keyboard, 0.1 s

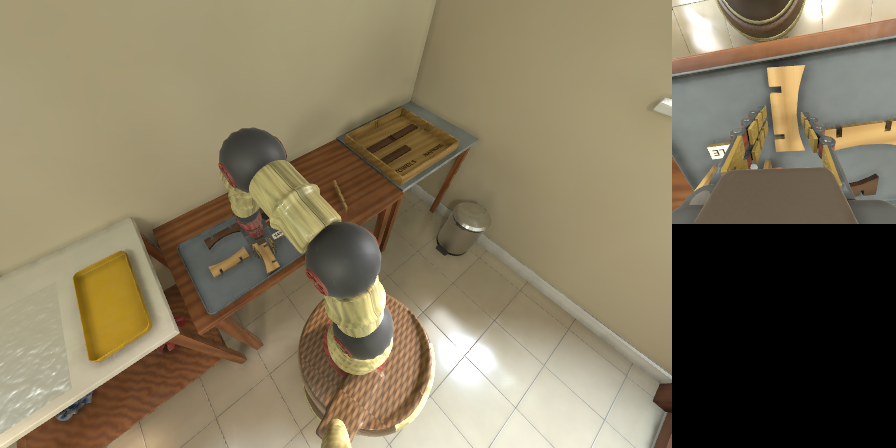R -293 914 493, 0 100 1, -85 0 -53, 55. Base. Camera 962, 0 82 57, 100 0 0

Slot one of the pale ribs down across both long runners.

> f5 s1
